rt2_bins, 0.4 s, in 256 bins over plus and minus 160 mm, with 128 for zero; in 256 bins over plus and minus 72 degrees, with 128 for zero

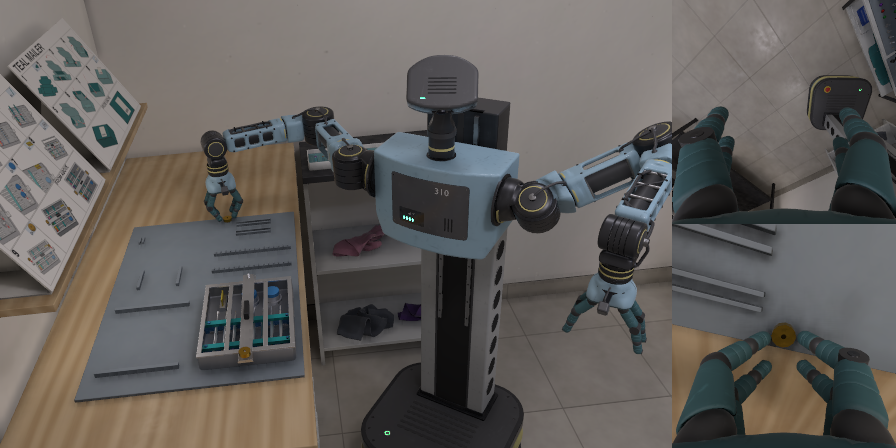R 116 -663 28, 0 0 -100, 79 -61 0, 27, tips 19 -21 131, 19 22 131, -19 22 131, -19 -22 131. L 251 440 111, 0 0 -100, 0 -100 0, 112, tips 19 66 131, 19 -66 131, -19 -66 131, -19 66 131. Base. Camera 1334 570 980, -71 -49 -51, -53 84 -6

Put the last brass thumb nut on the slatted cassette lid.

0 128 128 128 128 128 128 205 128 127 128 128 128 128 128 125 128 128 131 128 128 128 128 128 128 128 0 128 128 128 128 128 128 128 128 128 128 128 128 128 128 128
